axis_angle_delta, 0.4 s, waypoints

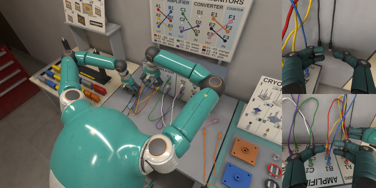R 460 41 179, 10 14 -98, -14 98 13, 18, tips 0 -18 130, 12 17 131, -12 17 130. L 451 190 45, 13 -11 -99, -15 98 -13, 17, tips 0 18 130, 12 -17 130, -12 -17 130. Base. Camera -116 -351 868, 52 43 -74, 55 -83 -10

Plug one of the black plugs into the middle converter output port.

right position: 0.0 0.0 0.0; thumb: 0.0 -0.1 0.1; index: 0.0 0.0 0.0; middle: 0.0 0.0 0.0
left position: -0.1 0.0 -3.9; rotation: -0.09 0.92 -0.39 3.1; gripper: 1.8; thumb: 0.0 0.0 0.0; index: 0.0 0.0 0.0; middle: 0.0 -0.1 0.0
base: 0.0 0.0 0.0
